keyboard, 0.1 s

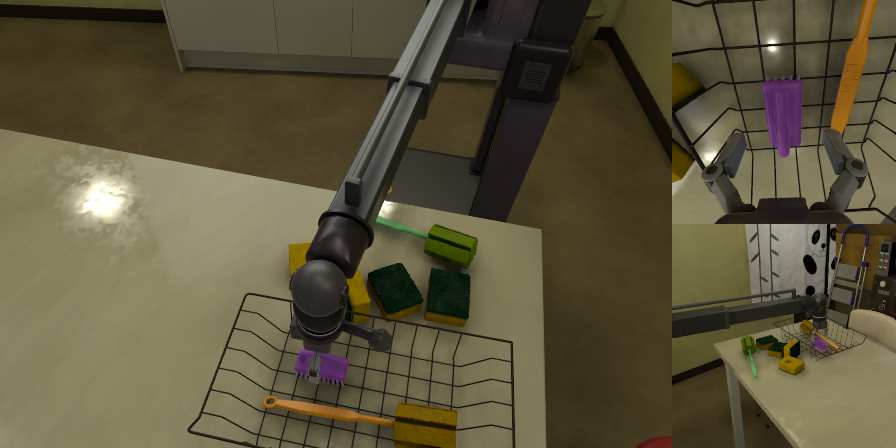R -24 732 326, -1 100 -3, -21 -3 -98, 70. Camera 801, 0 77 63, 100 0 0

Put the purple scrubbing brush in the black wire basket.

> r4
